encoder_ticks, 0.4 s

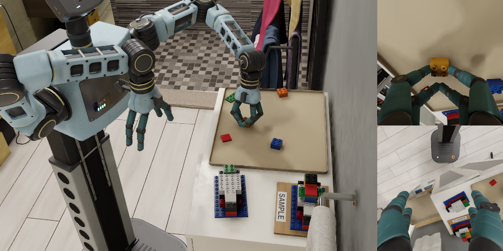R joints 157 28 -124 117 -36 77 153, 338 -84 285, 0 0 -100, 0 100 0, 112, tips 19 -66 131, 19 66 131, -19 66 131, -19 -66 131. L joints 99 83 -115 114 -82 67 31, 399 322 31, 2 -26 -97, 100 6 0, 24, tips 19 19 130, 19 -22 131, -19 -6 128, -19 3 128. Torso joints 796. Base. Camera 984 -759 1062, -47 61 -64, 83 55 -8
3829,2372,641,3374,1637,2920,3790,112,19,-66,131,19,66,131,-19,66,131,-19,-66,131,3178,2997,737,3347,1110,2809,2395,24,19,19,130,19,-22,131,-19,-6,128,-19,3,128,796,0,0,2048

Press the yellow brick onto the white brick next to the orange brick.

3829,2372,641,3374,1636,2920,3790,112,19,-66,131,19,66,131,-19,66,131,-19,-66,131,3220,3011,785,3372,1137,2884,2437,9,19,-11,113,19,25,99,-19,30,98,-19,-31,97,796,0,0,2048
